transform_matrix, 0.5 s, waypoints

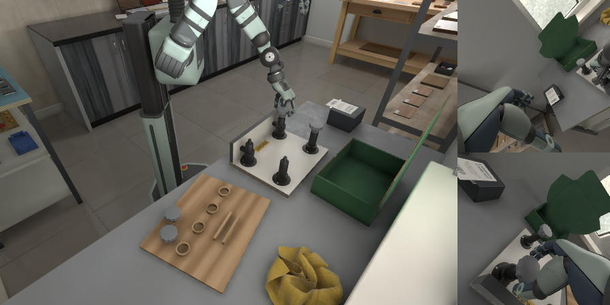R 480 -210 139, -8 6 -100, 77 -63 -10, 55, tips 13 6 104, 20 73 105, 5 74 105, -9 36 50. L 490 45 423, 0 0 -100, -91 41 1, 81, tips 13 10 103, 18 -89 104, 3 -89 105, -11 -90 102. Base. Camera 357 -1107 669, -7 76 -65, 100 9 0
right matrix: 0.631 0.772 -0.078 0.480 0.776 -0.628 0.061 -0.210 -0.001 -0.099 -0.995 0.139; gripper: 0.055; thumb: 0.013 0.006 0.104; index: 0.020 0.073 0.105; middle: 0.005 0.074 0.105; ring: -0.009 0.036 0.050
left matrix: -0.415 -0.910 -0.004 0.490 -0.910 0.415 0.005 0.045 -0.003 0.005 -1.000 0.423; gripper: 0.081; thumb: 0.013 0.010 0.103; index: 0.018 -0.089 0.104; middle: 0.003 -0.089 0.105; ring: -0.011 -0.090 0.102
base: 0.000 0.000 0.000

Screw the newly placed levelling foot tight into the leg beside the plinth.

right matrix: -0.438 0.870 -0.227 0.480 0.899 0.424 -0.110 -0.212 0.001 -0.253 -0.968 0.134; gripper: 0.054; thumb: 0.012 0.006 0.104; middle: 0.005 0.073 0.105; ring: -0.009 0.034 0.055
left matrix: -0.415 -0.910 -0.004 0.491 -0.910 0.415 0.006 0.043 -0.004 0.006 -1.000 0.423
